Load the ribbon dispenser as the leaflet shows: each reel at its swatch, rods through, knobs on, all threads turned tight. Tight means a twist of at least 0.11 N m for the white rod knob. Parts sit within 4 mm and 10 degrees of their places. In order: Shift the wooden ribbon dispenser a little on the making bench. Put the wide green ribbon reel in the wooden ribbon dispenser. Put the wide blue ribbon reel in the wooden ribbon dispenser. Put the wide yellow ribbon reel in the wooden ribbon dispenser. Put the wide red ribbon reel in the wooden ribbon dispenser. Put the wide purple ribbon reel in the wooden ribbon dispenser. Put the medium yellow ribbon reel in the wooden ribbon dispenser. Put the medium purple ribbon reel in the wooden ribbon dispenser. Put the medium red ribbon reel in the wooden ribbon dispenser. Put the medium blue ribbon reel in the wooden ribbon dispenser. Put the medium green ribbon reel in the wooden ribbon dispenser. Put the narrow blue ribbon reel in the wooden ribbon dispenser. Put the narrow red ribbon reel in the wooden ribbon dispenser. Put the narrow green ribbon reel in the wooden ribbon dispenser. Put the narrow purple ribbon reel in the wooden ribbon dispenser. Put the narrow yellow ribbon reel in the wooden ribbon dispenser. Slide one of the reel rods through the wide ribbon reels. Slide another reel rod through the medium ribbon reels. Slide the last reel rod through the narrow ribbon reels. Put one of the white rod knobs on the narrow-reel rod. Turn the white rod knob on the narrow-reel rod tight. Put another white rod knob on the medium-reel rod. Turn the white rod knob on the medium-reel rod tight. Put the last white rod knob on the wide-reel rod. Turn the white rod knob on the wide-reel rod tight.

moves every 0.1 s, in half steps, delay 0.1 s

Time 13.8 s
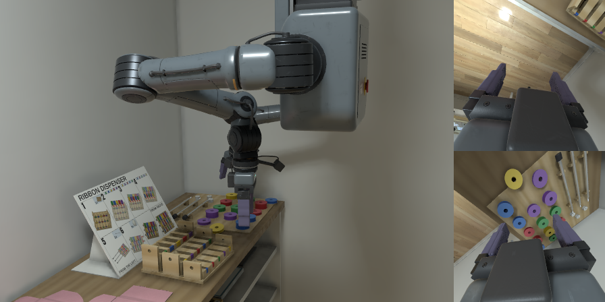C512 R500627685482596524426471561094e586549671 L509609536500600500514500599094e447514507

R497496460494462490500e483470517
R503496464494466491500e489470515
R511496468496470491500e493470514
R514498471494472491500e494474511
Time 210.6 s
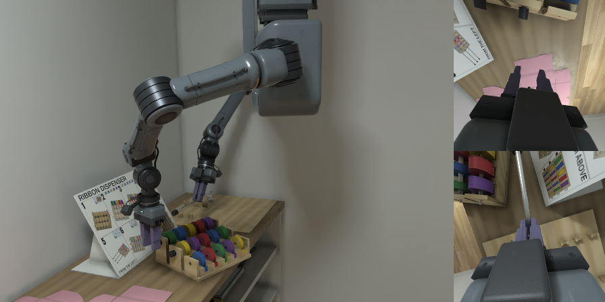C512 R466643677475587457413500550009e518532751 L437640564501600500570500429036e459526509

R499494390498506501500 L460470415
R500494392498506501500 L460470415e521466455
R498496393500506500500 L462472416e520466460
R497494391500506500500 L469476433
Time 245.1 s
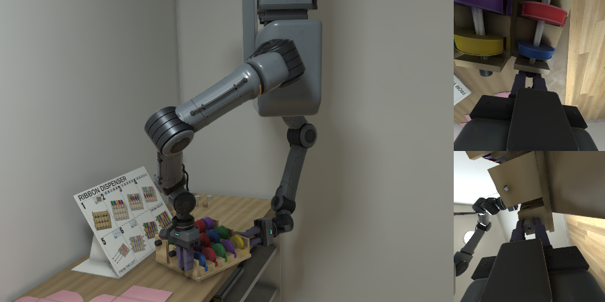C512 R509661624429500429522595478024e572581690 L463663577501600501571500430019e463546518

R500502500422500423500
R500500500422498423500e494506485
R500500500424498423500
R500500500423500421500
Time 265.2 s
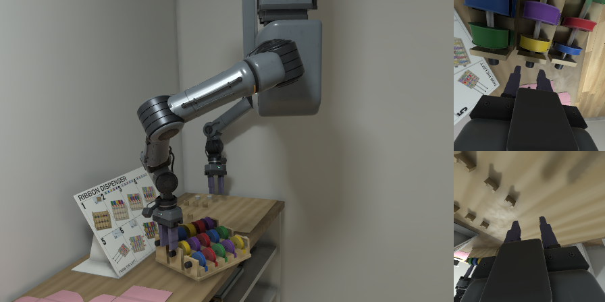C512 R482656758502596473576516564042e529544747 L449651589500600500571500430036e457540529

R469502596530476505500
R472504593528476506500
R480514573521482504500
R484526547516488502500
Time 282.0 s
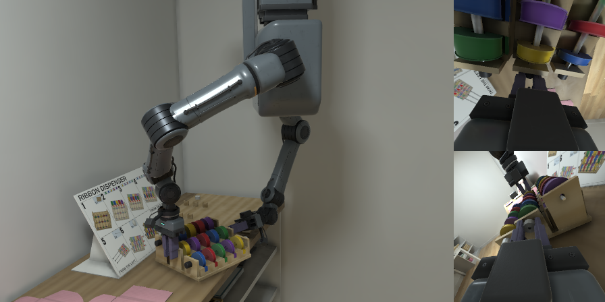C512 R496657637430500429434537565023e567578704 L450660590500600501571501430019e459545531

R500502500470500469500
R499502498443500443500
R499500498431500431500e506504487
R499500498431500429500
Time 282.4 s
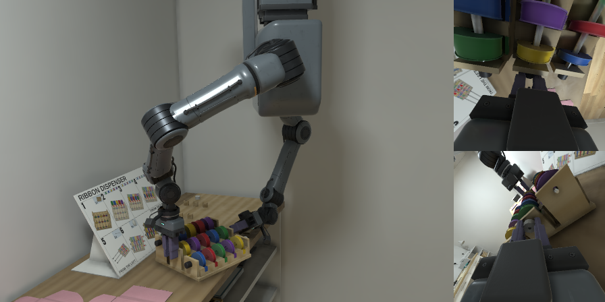C512 R496657637430500429450571549023e569578701 L450660590500600500571501430019e459545531

R500500500431500431500
R500500500429500431500
R500500500429500429500
R499500498431500429500
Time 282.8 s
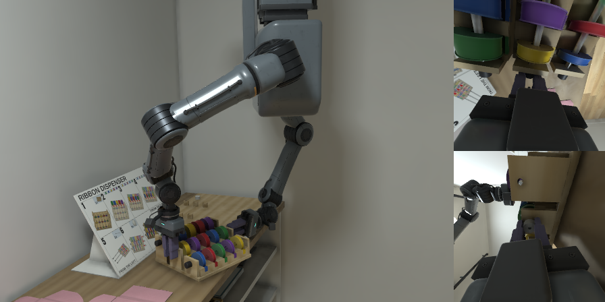C512 R496657637430500429498600502023e570579697 L450660590500600500571501430019e459545531

R501500497431500431500
R500500500429500431500
R500500500429500429500
R500500500431500431500
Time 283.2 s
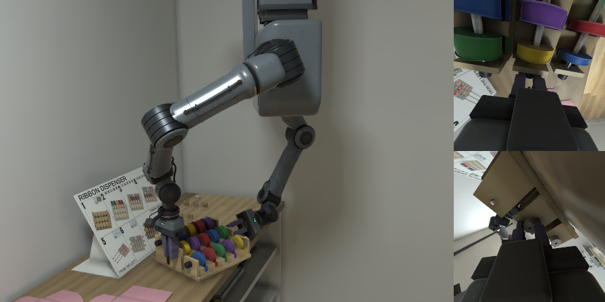C512 R496657637430500429548574453023e570581691 L450660590500600500571501430019e459545531

R500500500431500431500
R500500500429500429500
R500500500429500429500
R500500500431500431510
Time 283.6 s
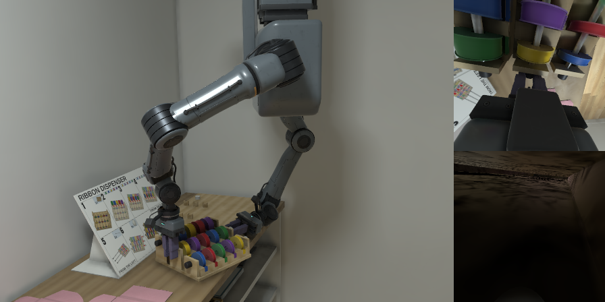C512 R496657637430500429571508430023e568583686 L450660590500600500571501430019e459545531

R500500500431500431508
R500500500435500435500
R500500500460500460500
R499500498486500486500
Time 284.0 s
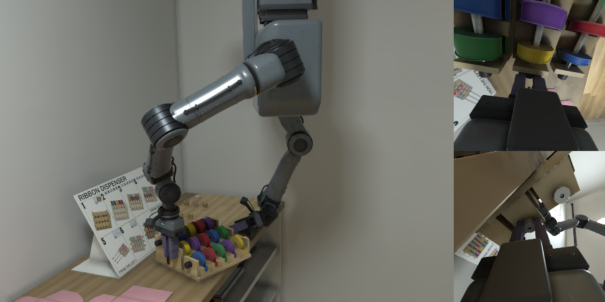C512 R496657637430500429558443442031e567585681 L450660590500600500571501430019e459545531

hold
hold
hold
hold
R502500499532500532500
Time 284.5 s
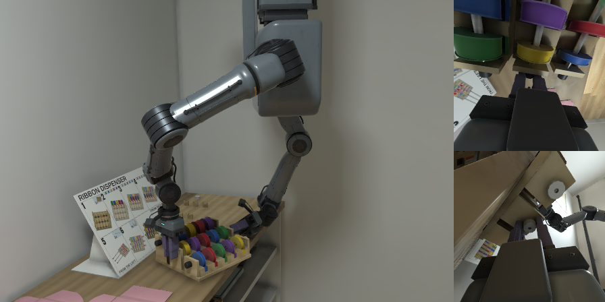C512 R496657637430500429557440444031e566585681 L450660590500600500571501430019e459545531

R502500499565500567500
R501500502578500577500
R500500500578500577500e513486532
R500500500577500579500
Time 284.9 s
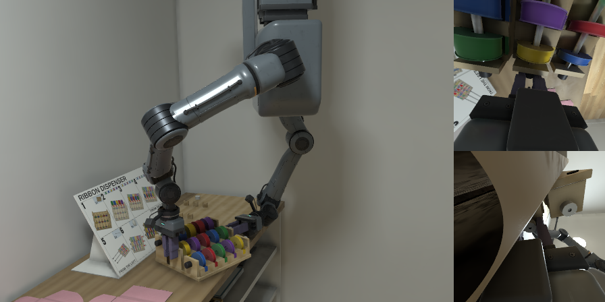C512 R496657637430500429571512430031e569583687 L450660590500600501571501430019e459545531

R500500500577500579500
R502500499578500577500
R502500499578500577500
R500500500576500577500
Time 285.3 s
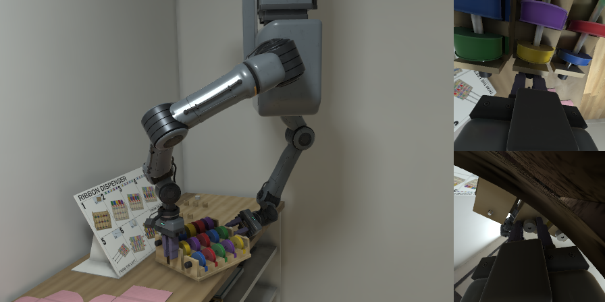C512 R496657637430500429541582460031e570581693 L450660590500600500571501430019e459545531

R500500500576500577500
R500500500578502577500
R500500500579502578500
R502500499578500577500
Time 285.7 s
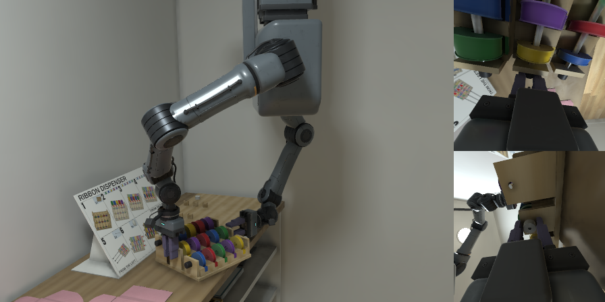C512 R496657637429500429484597516031e569579698 L450660590500600500571501430019e459545531

R501500502576500577469
R501500502576500577500
R500500500572500572484
R501500497546500544500
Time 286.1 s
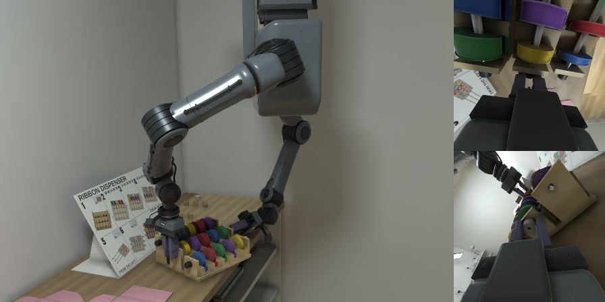C512 R496657637430499429438551560024e567578703 L450660590500600501571501430019e459545531

R499500498510500509500
R499500498468500468500
R500500500438500436500
R501500497425500425500
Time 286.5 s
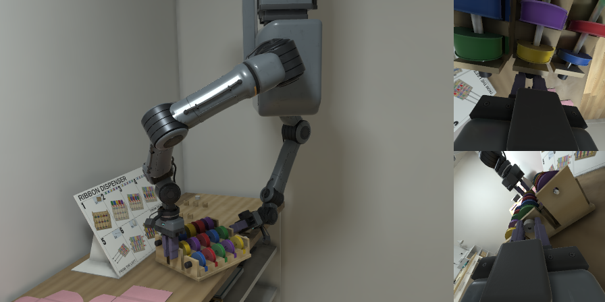C512 R496657637430500429450570550023e568578702 L450660590500600501571501430019e459545531

R500502500422500423500
R500502500422500423500
R500500500423500421500
R501500497423500421500
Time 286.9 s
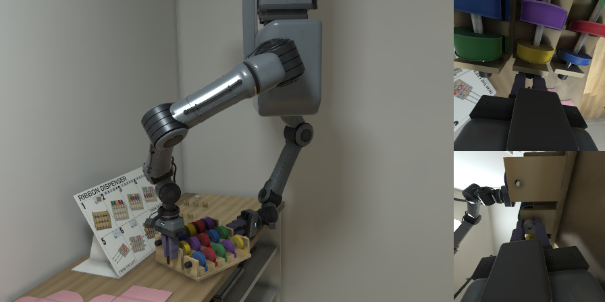C512 R496657637429500429503600497023e570579696 L450660590500600500571501430019e459545531

R501500497422500423500
R502500499422498423500
R500500500422498423500
R500500500422500423500
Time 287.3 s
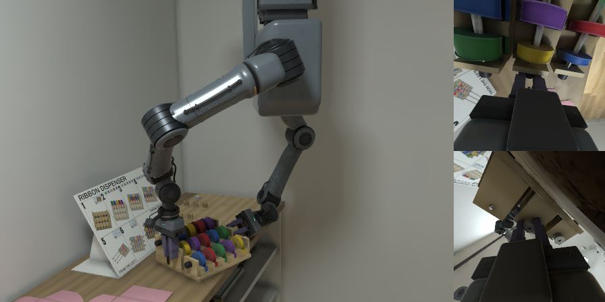C512 R496657637429500429555563445023e569582690 L450660590500600500571501430019e459545531

R500500500424500423500e496508480
R500500500424500423500
R500500500421500422510
R502500499421500422508
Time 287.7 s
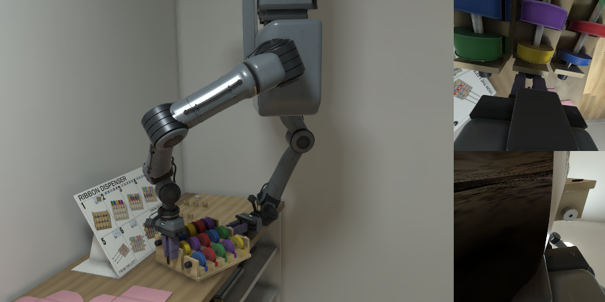C512 R496657637429500429570485430023e568583685 L450660590500600501571501430019e459545531

R500500500428500428500
R500500500454500456500
hold
hold
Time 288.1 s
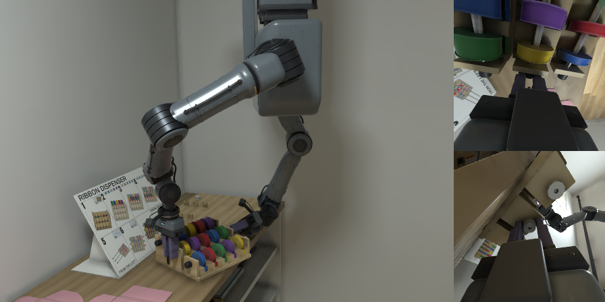C512 R496657637429500429556440444031e566585681 L450660590500600500571501430019e459545531

hold
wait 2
R500500500530500531500
R500500500561500560500
R502500499571500569500
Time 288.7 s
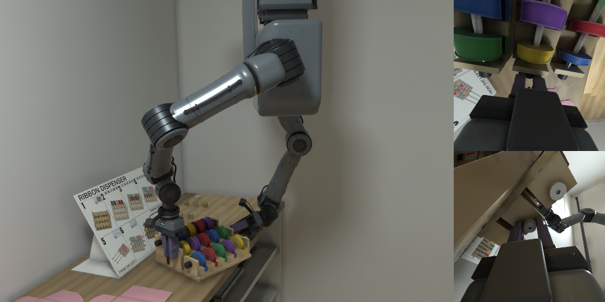C512 R496657637429499429565459436031e567584684 L450660590500600500571501430019e459545531

R502500499571500571500
R500500500572500572500
R500500500571500571500
R502500499571500571500
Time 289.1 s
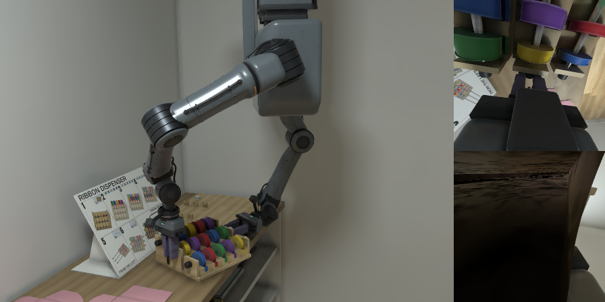C512 R496657637429500429567534434031e569582689 L450660590500600500571501430019e459545531

R502500499571500571500
R500500500571500571500
R500500500569500571500
R500500500569500571500
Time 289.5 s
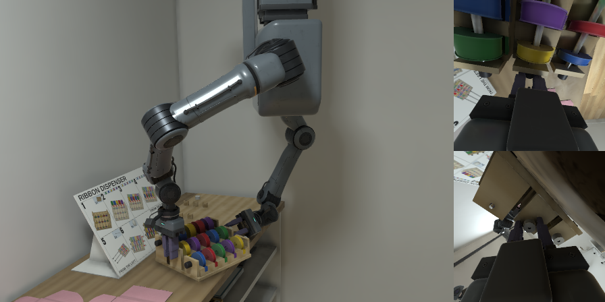C512 R496657637429500429531590469031e569580694 L450660590500600500571501430019e459545531

R500500500571500571500
R500500500571500571500
R502500499571500571500
R500500500571502571500
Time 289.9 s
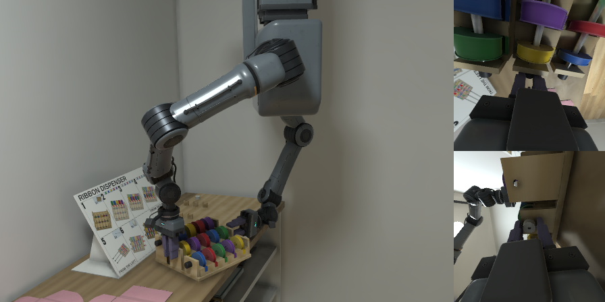C512 R496657637430499429478595521031e569579699 L450660590500600500571501430019e459545531

R500500500571502571469
R500500500571500569500
R500500500565500565484
R502500499540500540500
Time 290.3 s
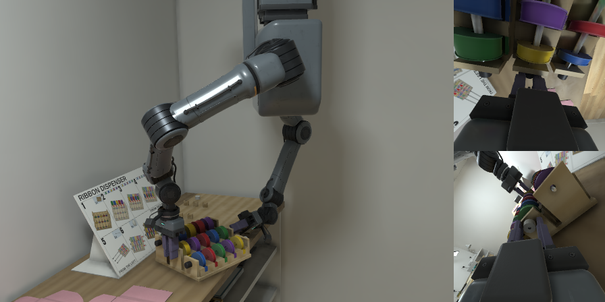C512 R496657637430500429438548562024e567578703 L450660590500600500571501430019e459545531

R502500499510500509500
R502500499472500473500
R500502500442500441500
R500500500431500429500
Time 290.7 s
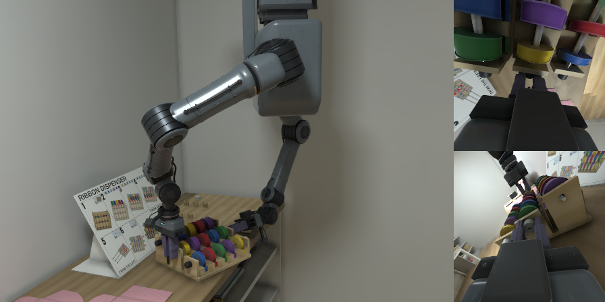C512 R496657637429500429439552560024e568578702 L450660590500600500571501430019e459545531

R500500500429500429500
R502500499429500429500
R502500499429500429500
R502500499429500429500e502506484
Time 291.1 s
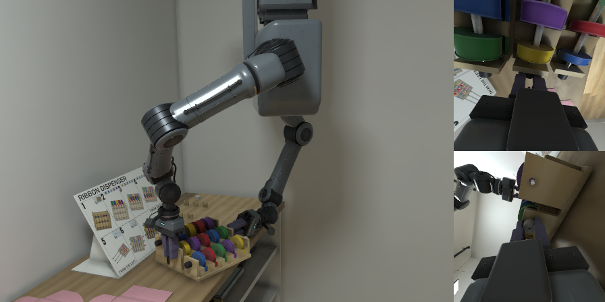C512 R496657637429500429482597518024e570579697 L450660590500600500571501430019e459545531

R502500499429500429500
R501500502429498429500
R500500500429500429500
R500500500429500429500
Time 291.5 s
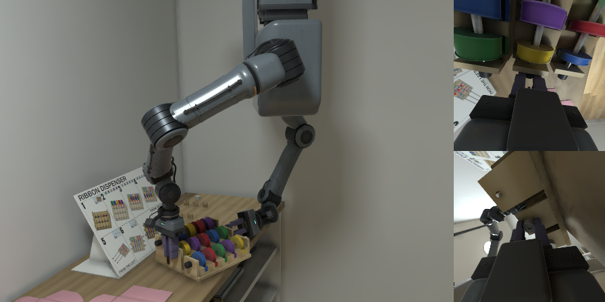C512 R496657637430500429535587465024e570581693 L450660590500600501571501430019e459545531

R502500499429500429500
R501500502429500429500
R501500502429500429500
R501500502429500429500
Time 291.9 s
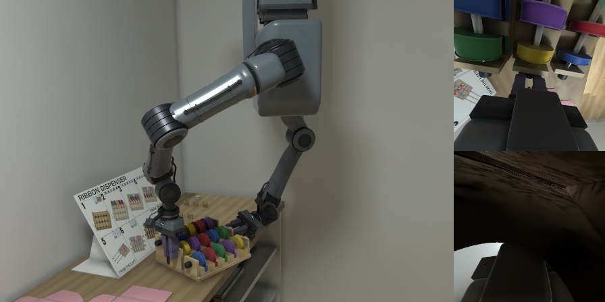C512 R496657637429500429568528432024e569583687 L450660590500600501571501430019e459545531

R502500499429500429510
R502500499429500429507
R503500501433500434500
R501500502458498459500
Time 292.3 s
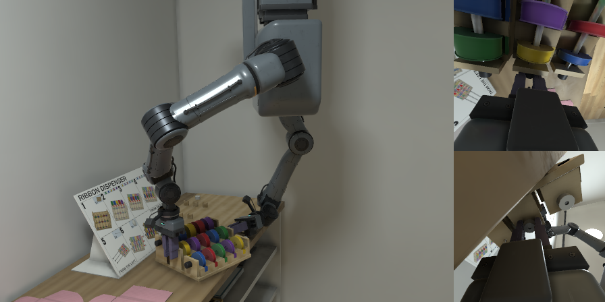C512 R496657637429500429563454437024e567585681 L450660590500600500571501430019e459545531

hold
hold
hold
hold
hold
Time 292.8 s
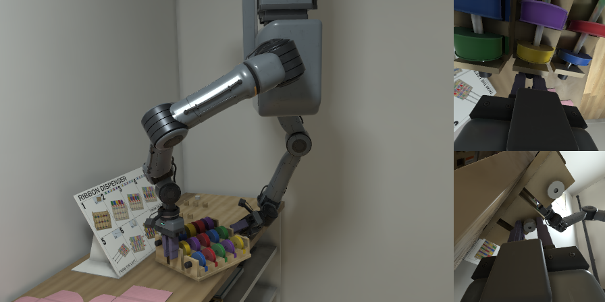C512 R496657637430500429557440444031e566585681 L450660590500600500571501430019e459545531

R500500500530502531500
R500500500561502560500
R502500499571500569500
R501500497571500571500
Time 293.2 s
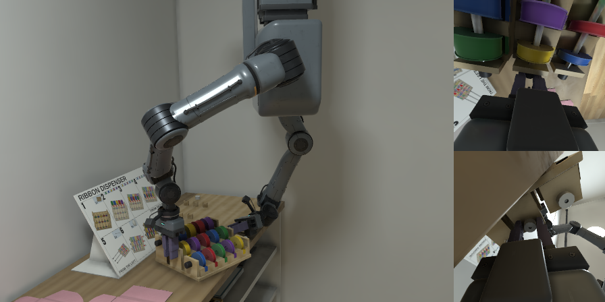C512 R496657637429500429570486430031e568584684 L450660590500600500571501430019e459545531

R500500500572500572500
R500500500571500571500
R500500500571500571500e508488531
R502500499571500571500
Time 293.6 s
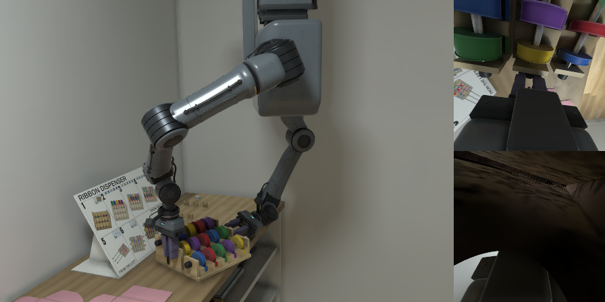C512 R496657637429500429557559443031e569582690 L450660590500600500571501430019e459545531

R502500499571500571500
R500500500569500571500
R500500500569500571500
R500500500571500571500
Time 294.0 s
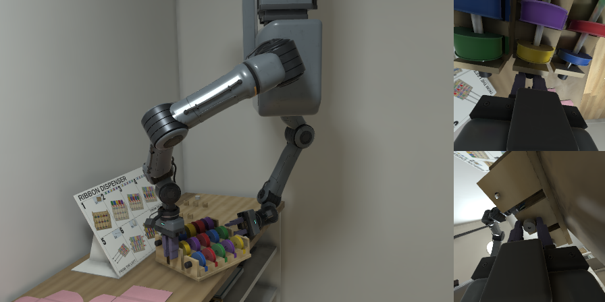C512 R496657637430499429511599488031e569580696 L450660590500600500571501430019e459545531

R502500499571500571500
R500500500571500571500
R500500500571502571500
R500500500571502571469
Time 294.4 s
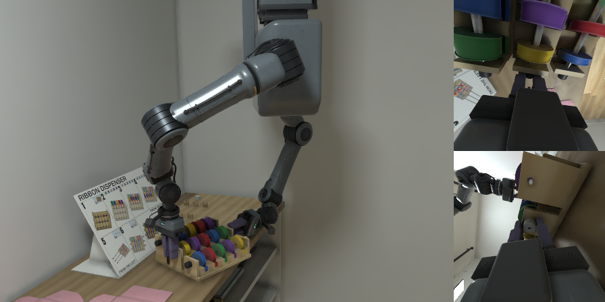C512 R496657637430500429460582540031e569578701 L450660590500600500571501430019e459545531

R500500500571500571500
R500500500565500567484
R500500500540500540500
R502500499513500512500
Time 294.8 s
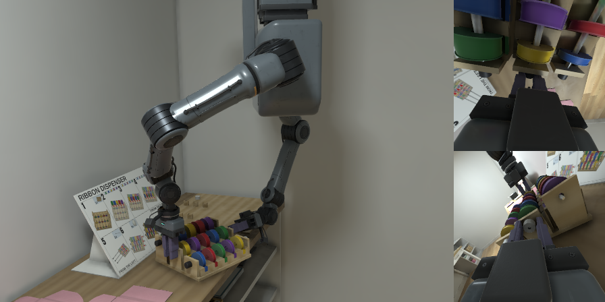C512 R496657637430499429433533566023e567578704 L450660590500600500571501430019e459545531

hold
R500502500495500493500
R500502500470500469500
R500500500443500443490
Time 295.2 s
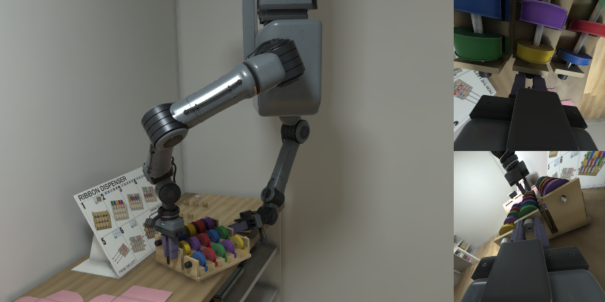C512 R496657637430500429436545563023e567578703 L450660590500600500571501430019e459545531

R502500499431500431500
R502500499429500429500
R502500499429500429500
R502500499428498428500
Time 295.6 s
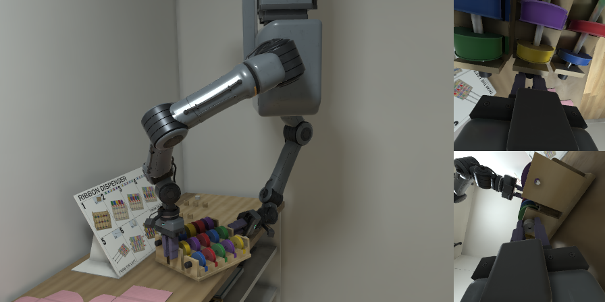C512 R496657637429500429476594524022e569579699 L450660590500600500571501430019e459545531

R502500499429498429500
R502500499429498429500
R502500499429498429500
R500500500429498429500
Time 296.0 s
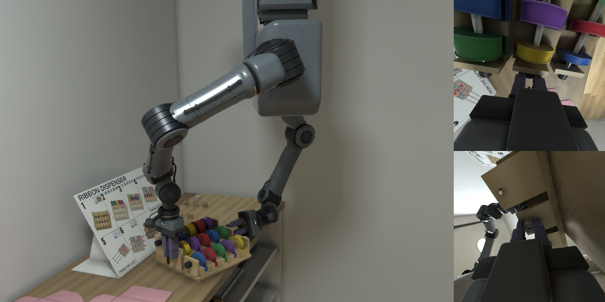C512 R496657637429500429529591471022e570580693 L450660590500600500571501430019e459545531

R500500500429500429500
R500500500429500429500
R500500500429500429500
R500500500429500429500
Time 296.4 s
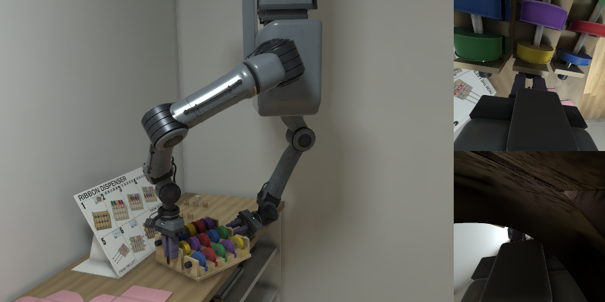C512 R496657637429500429566537434022e569582688 L450660590500600500571501430019e459545531

R502500499429500429500
R502500499429500429510
R500500500429500429509e490508487
R500500500433500434500
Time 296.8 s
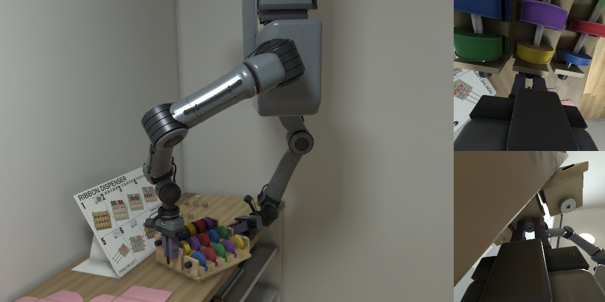C512 R496657637429500429565462434022e567584683 L450660590500600500571501430019e459545531

R500498500458498461500
R500498500486500486500
hold
hold
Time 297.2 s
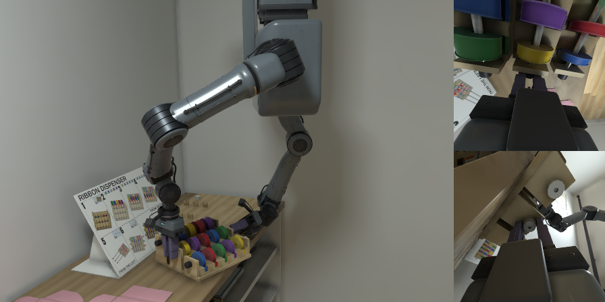C512 R496657637429500429556440444031e567585681 L450660590500600500571501430019e459545531

hold
hold
R500500500530500531500
R500502500559500562500
R502500499569500571500
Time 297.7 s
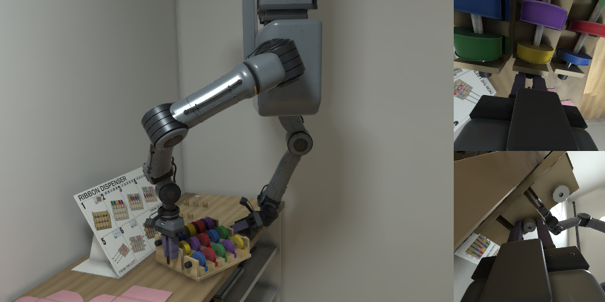C512 R496657637429499429567468433031e567584684 L450660590500600500571501430019e459545531

R500500500571500571500
R502500499571500571500
R500500500571500571500
R502500499571500571500
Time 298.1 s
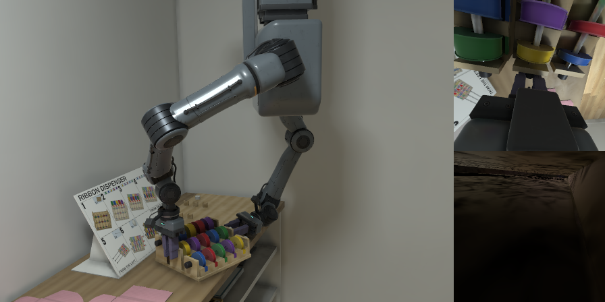C512 R496657637430500429564543436031e569582689 L450660590500600500571501430019e459545531

R502500499571500571500
R500500500571500571500
R500500500571500571500
R500500500569500571500
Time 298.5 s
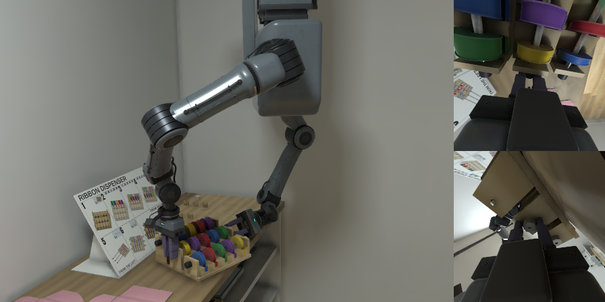C512 R496657637430500429525594475031e570580694 L450660590500600500571501430019e459545531

R500500500569500571500
R500500500571502571500
R502500499571502571500
R502500499571500571500
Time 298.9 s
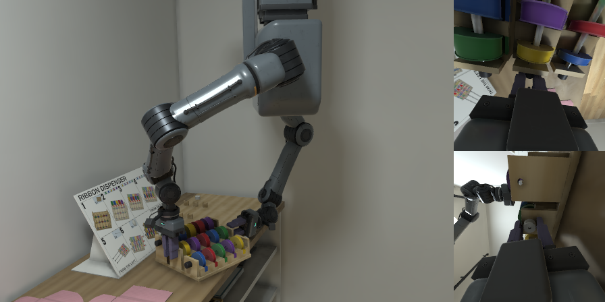C512 R496657637429500429472592528031e569579699 L450660590500600500571501430019e459545531

R500500500571500571469
R500500500571500571500
R500500500565500567484
R500500500540500540500
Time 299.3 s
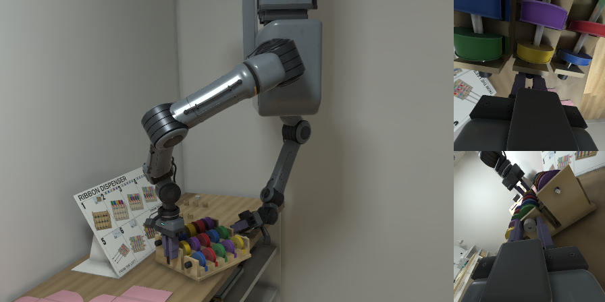C512 R496657637430500429435540564023e567578703 L450660590500600500571501430019e459545531

hold
hold
R500500500493500494500
R500500500468500468490
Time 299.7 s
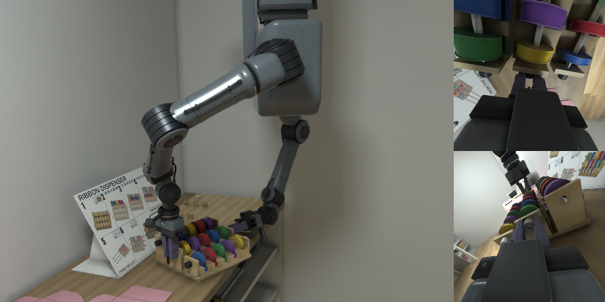C512 R496657637430500429433535566023e567578704 L450660590500600500571501430019e459545531

R500500500439500438500
R500502500425500425500
R500502500424500423500
R500500500424500423500
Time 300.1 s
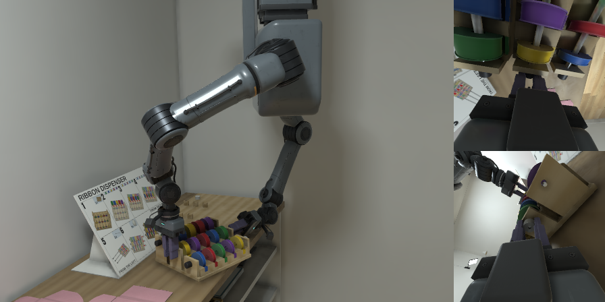C512 R496657637430499429467589532022e569579699 L450660590500600500571501430019e459545531

R500500500424500423500
R500500500424500423500
R500500500423498421500
R500500500423498421500
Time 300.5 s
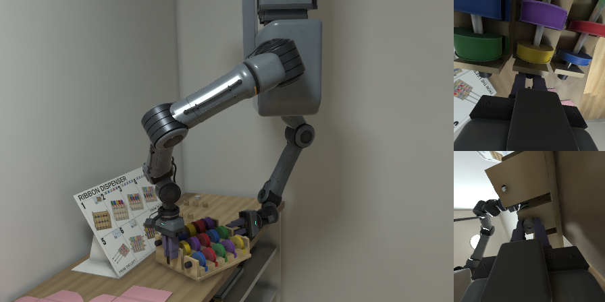C512 R496657637430500429524594476022e570580694 L450660590500600500571501430019e459545531

R500500500421500422500
R500500500421502422500
R500498500421500422500e497508477
R500498500421500422500
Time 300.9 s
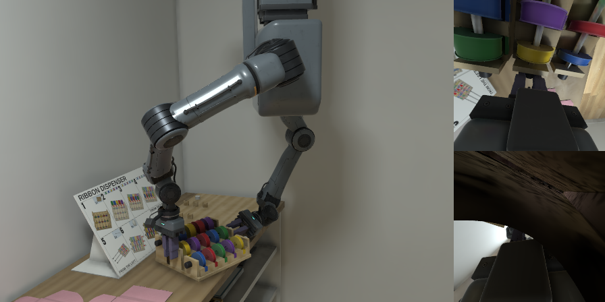C512 R496657637430500429566539435023e569582688 L450660590500600500571501430019e459545531

R498500501425500425500
R500500500445500444490
R500500500467500466500
R500500500485500484500
